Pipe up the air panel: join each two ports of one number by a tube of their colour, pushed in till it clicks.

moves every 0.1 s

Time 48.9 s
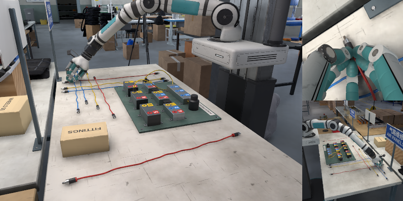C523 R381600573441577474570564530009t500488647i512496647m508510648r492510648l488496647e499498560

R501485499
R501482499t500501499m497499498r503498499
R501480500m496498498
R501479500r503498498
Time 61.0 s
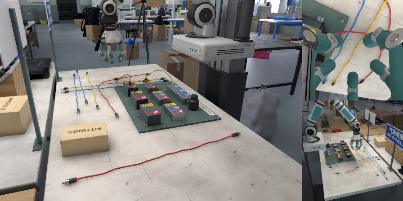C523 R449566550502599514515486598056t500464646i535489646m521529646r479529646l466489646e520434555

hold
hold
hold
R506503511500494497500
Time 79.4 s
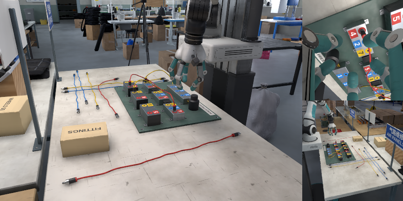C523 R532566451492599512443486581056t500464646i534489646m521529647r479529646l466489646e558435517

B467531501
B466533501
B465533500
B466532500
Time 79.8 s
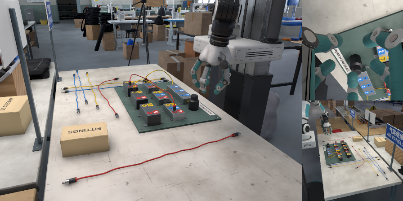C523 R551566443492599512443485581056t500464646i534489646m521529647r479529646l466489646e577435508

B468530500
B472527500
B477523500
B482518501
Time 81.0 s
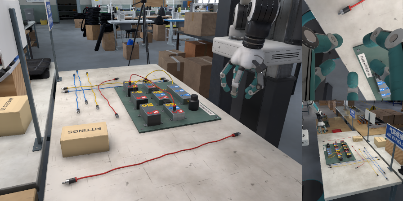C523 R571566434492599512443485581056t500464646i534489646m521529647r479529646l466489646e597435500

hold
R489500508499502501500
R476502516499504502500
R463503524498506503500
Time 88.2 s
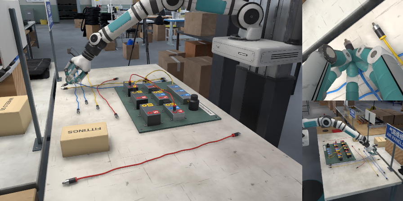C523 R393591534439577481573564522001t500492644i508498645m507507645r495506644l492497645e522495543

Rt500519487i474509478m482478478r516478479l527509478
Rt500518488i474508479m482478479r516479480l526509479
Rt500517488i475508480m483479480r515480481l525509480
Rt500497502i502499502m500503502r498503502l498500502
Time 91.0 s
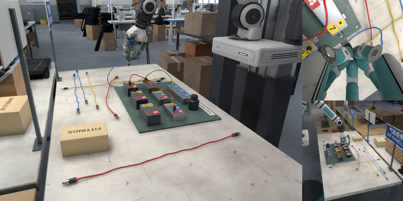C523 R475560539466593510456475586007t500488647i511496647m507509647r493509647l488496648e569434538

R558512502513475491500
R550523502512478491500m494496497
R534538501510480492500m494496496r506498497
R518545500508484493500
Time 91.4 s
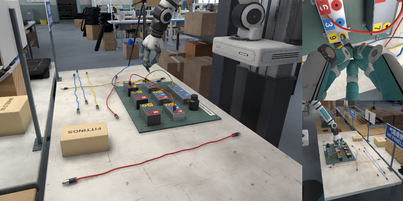C523 R493573540473595516428469562007t500488647i511496647m507509647r493509647l488496648e573432537

R507538501505489495500
R503524501503494497500m493496496
R502510501501498499500
hold
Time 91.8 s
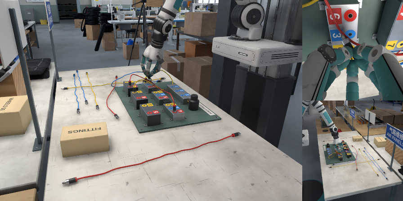C523 R494582540475595518422469554007t500488647i511496647m507509647r493509647l488496648e564436535

hold
hold
hold
R499500501
Rm492496496
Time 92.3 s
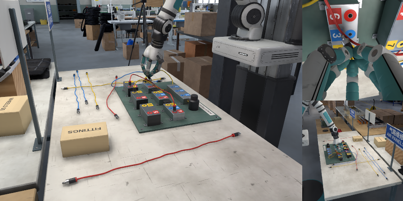C523 R494582540475595518422469554007t500488647i511496647m507509647r493509647l488496648e564437535

hold
hold
R497501501r507498497
R494504502
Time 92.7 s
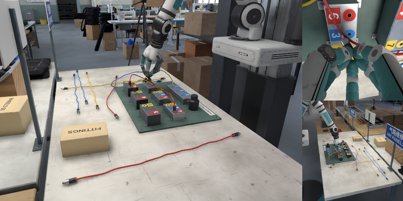C523 R493583540475595518422469554007t500488647i511496647m507509647r493509647l488496648e563437535

R493505502
R493504501
R496503502m492495496
R499502503
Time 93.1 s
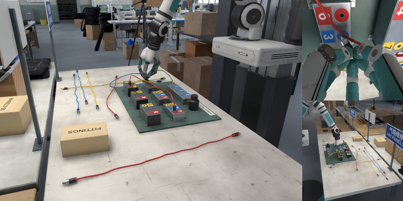C523 R490585540475595518422469554007t500488647i511496647m507509647r493509647l488496648e560439535

R500502503
R500503503
R499503503
R500502503m492495495r508498496
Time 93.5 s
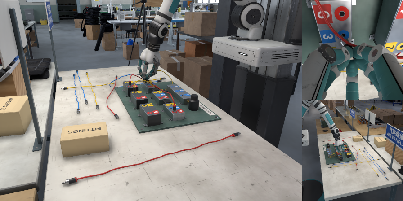C523 R490586541475595518422469554006t500488647i511496647m506509647r493509647l488496648e559440536

R501502501
R502502500
R504500498l502501498
R505498497m492495495r509498496
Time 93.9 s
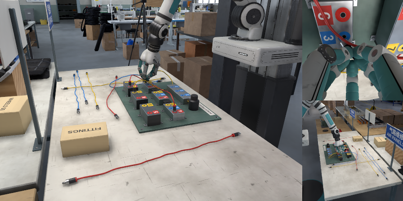C523 R490587541475595518422469554007t500488647i511496647m506509647r493509647l488496648e558440536

R504498498l502501499
hold
hold
Rl502501499
hold
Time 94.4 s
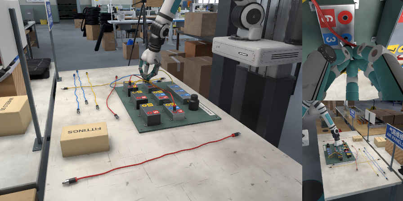C523 R491587540475595518422469554006t500488647i511496647m506509647r493509647l488496648e559440535

R500498502r510498496
R498497503
R494498504
R491500504
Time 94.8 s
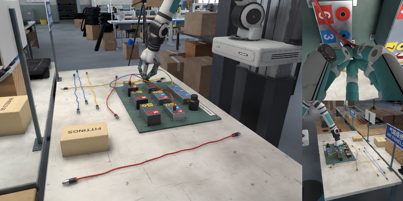C523 R490586541475595518422469554006t500488647i511496647m506509647r493509647l488496648e559440536

R494502502
R498504501
R501503500r510498496
R503502500l502502499
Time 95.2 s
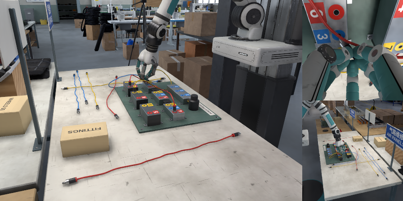C523 R488587542475595518422469555007t500488647i511496647m507509647r493509647l488496647e557441536

R504500499m492494494l503502498
R505498498r510497495
R504498499l502501499
R503499500
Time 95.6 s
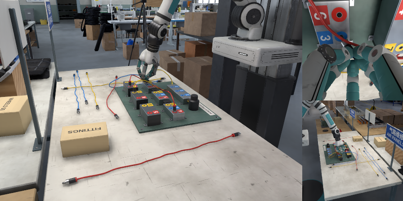C523 R489587541475595518422469554007t500488647i511496647m507509647r494509647l489496647e558440535

Rm491494494
Rl501500499
hold
R503499499499500498500
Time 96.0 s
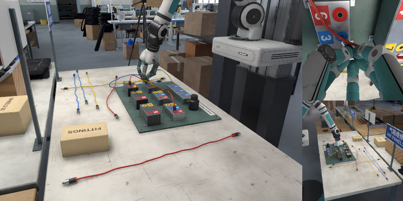C523 R489587541475595518422470554007t500488647i511496647m507509647r494509647l488496647e558440535

R504498498498500497500
R506498497497500496500m490493494r509496495
R507498497496500495500r509496496
R507499497495500494500
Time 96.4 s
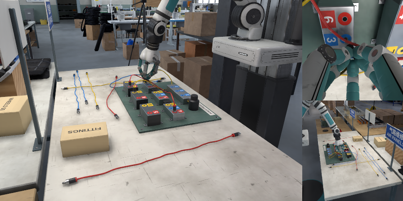C523 R491586539481597513420477556007t500488647i511496647m507509647r494509647l488496647e559440536

R507500496495500494500
R507501497496500494500m490493494
R506503498497500495500
R505506499
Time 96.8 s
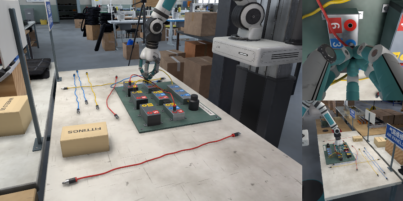C523 R493586538488599508419485557006t500488647i511496647m507508646r494508646l488496647e559440537

R504508500
R503510501m489494494
R503513501
R504515501r508499497
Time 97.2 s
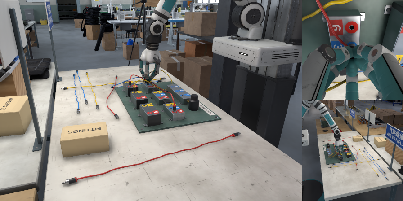C523 R494587538487599508419485556004t500488647i512495647m506507646r494506645l488495647e558441537

R503514500
R504514500m490496495
Rm490497496r509501498
Rr509502499
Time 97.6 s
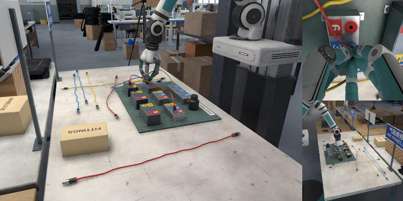C523 R493587538487599509419484556004t500488647i512495647m506506645r493506645l487495647e557441537

Rm490498497
R504513500r510502500
R504509500m490499497r510503500
R503504500m490499498r510503500
R502501500r509503500
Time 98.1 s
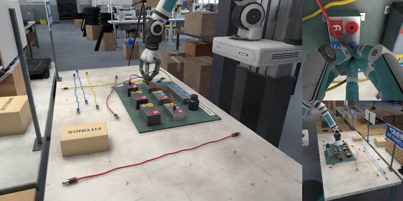C523 R494587538488599509419485556005t500488647i512495648m506508646r494508646l487495647e558440537

R501498500t500499499i500501499m491500497r508505499l501501499
R500498501t500496499i503499499m494503497r506508499l497500499
R500499501t500492499i507498499m497507496r503511498l494498499
Rt500490501i510497500m501511497r500515499l491497500
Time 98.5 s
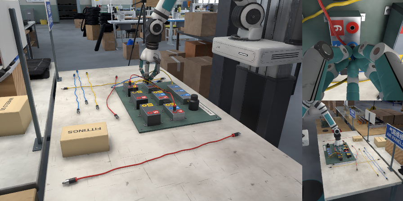C523 R494586538489599508419486557012t500484646i514495646m506511646r493511646l486495646e558440537

Rt500489501i511497501m504514497r496518499l489496501
Rt500489500i512496500m507516498r493520499l488496500
Rt500489500i511496500m511519500r489519499l488496500
Rt500490500i510497500m513518501r489508501l490497500
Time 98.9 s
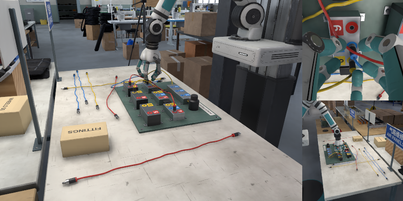C523 R494586538489599508419486557045t500471647i527491646m513526643r487531645l473491646e558440537

Ri507498500m512514501r492499502
Rm509508501r496495502l496499500
R501499501m506503502r498495501
R501496501m502498502r499496500
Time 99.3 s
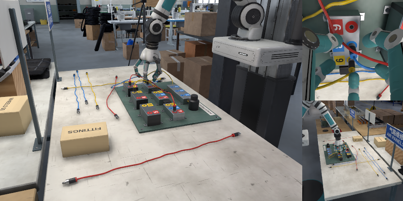C523 R494586538488599508419486557063t500464647i534489646m525538644r479531647l466489646e558440537

R501490500m497493502r499496500
R501476500m496492502
R501462501m496493501r500499500
R501458501r500501500
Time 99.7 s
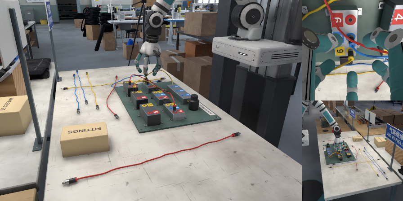C523 R494576538488599508419486556057t500464647i534489647m522531647r478528647l466489646e566435538

R501463500
R500478500
hold
hold
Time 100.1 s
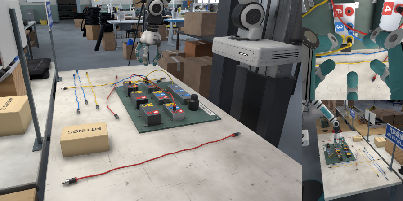C523 R494566538488599508419486556056t500464647i534489646m521529646r478529647l466489646e573432538

hold
hold
hold
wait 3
B501497500
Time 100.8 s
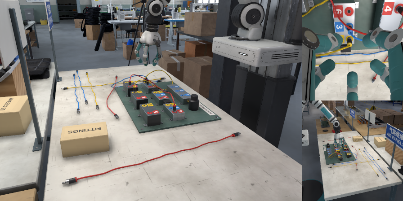C523 R494566538489599508419486557056t500464647i534489646m521529646r478529647l466489646e573432538

B502489500
R501500502 B504478500
B506467500
B507457500
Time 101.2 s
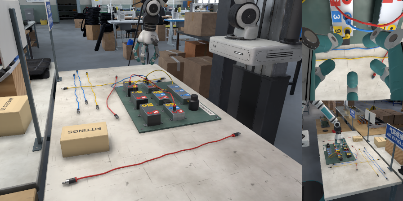C523 R490566545488599508419486557056t500464647i534489646m521529646r478529647l466489646e568432546

B509448500
B510442499
B511439499
B511438500
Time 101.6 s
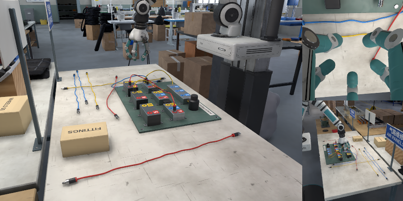C523 R477566568489599508419486557056t500464647i534489646m521529646r478529647l466489646e555432568

B511438500
B510440499
B510445499
B509452500
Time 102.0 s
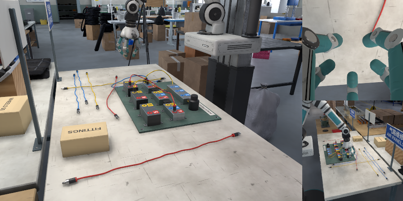C523 R463566592489599508419486557056t500464647i534489647m521529646r478529647l466489646e542432591

B507460500
B505470500
B503481500
B501492500
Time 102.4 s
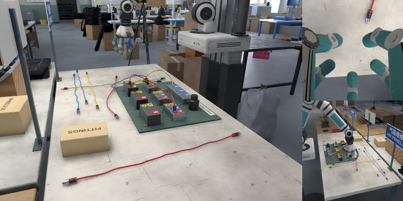C523 R456566604489599508419486557056t500464647i534489647m521529646r478529647l466489646e535432604

hold
hold
hold
hold
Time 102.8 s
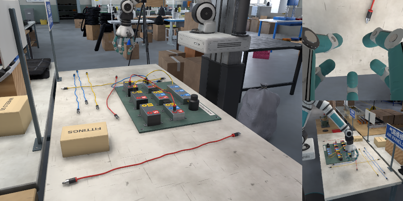C523 R456566603489599508419486557056t500464647i534489647m521529646r478529647l466489646e535432604

R509504495500498497500
R518509487499495493500
R527514480498491486500
R534517475497486480500
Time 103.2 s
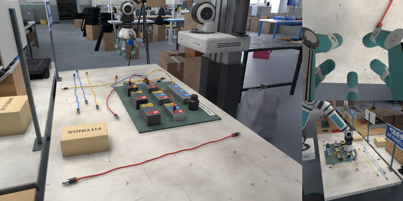C523 R463570598500600507414496550056t500464647i534489646m521529646r478529647l466489646e532433602

R535519473495484476500
R535520474493483475500
R534520474491483474500
R535519474490484475500
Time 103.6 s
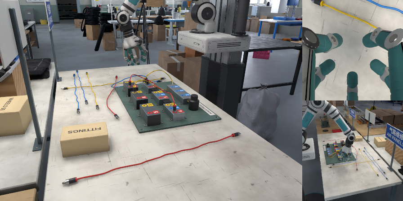C523 R480579586535593503409534526056t500464647i534489646m521529646r478529647l466489646e520441597

R536520474490486477500
R535519474490488479500
R528515480492492485500
R519510487494496492500
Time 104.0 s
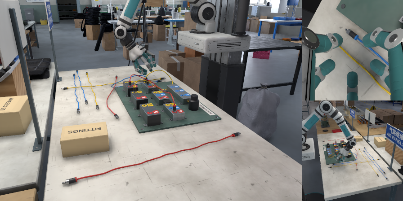C523 R495587575562579500421562504056t500464647i534489647m521529646r478529647l466489646e509451590

R511505494497498496500
hold
hold
hold
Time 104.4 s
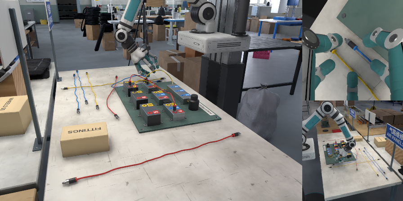C523 R498588574565576499424565501056t500464647i534489647m521529646r478529647l466489646e508453589

R509510502500494501500t500504500i497501500m498497500r503497500l503501500
R517521502500487501500t500508500i494502500m496495500r505494500l506502500
R516523501500488500500t500506500i491503500m494492500r506492500l509503500
R510519501500492500500t500506500i495501500m497496500r503496500l505501500
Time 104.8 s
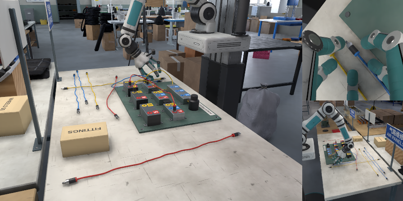C523 R503595574564576508424564490044t500470647i529491647m518525647r482524647l471491647e506456584

R505516502t500505500i495501500m497496500r503496500l505501500
R502513502t500505498i494502498m497495498r504495498l506502498
R501508501t500517491i477508487m486483488r515480487l523508487
R501505501t500529481i462513471m478473474r524467470l538513471
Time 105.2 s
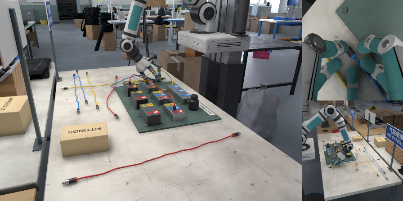C523 R504601575563577510424564488022t500479644i519494644m510512642r489516644l481494644e504460583

R499503500t500533475i459513461m477470465r525465460l541513461
R498501500t500521485i473510475m483478476r518476474l527510476
R499501501t500486508i515497510m510513511r491512510l484496511
R499501501t500489508i513498510m509510511r492509510l486497511
